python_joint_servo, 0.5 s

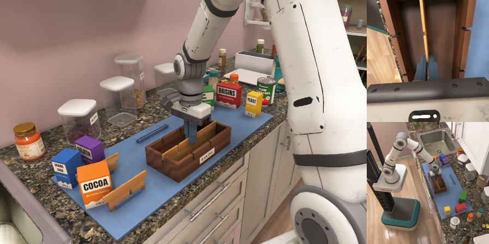R joints -2 25 116 1 40 -113, 526 19 71, -1 1 -100, 91 42 0, 3. Torso joints 549. Camera -93 297 503, 81 -33 -48, -39 -92 -2
arm.servo_j([-0.038, 0.434, 2.018, 0.012, 0.694, -1.980])
arm.gripper.move(0.003)
torso.move(0.549)

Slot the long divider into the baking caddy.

arm.servo_j([-0.040, 0.445, 2.027, 0.007, 0.668, -1.976])
arm.gripper.move(0.000)
